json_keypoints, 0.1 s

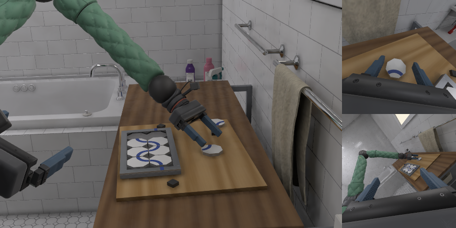R 629 -49 1150, 8 99 -10, 91 -12 -41, 110. L 829 535 900, 74 -36 -57, -44 -90 0, 75. Base. Camera 970 -573 1404, -21 91 -36, 98 21 -4
{"right": {"points": [619.4, -168.2, 1161.9, 570.4, -41.7, 1176.5, 688.1, -56.7, 1123.5]}, "left": {"points": [740.0, 578.6, 967.7, 808.2, 492.5, 900.0, 849.8, 578.0, 899.9]}, "base": [0.0, 0.0, 0.000]}

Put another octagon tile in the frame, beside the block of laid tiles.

{"right": {"points": [618.8, -168.4, 1162.2, 569.7, -42.0, 1177.0, 687.6, -56.9, 1124.1]}, "left": {"points": [741.2, 579.7, 966.8, 809.9, 493.8, 899.3, 851.2, 579.4, 899.3]}, "base": [0.0, 0.0, -0.001]}
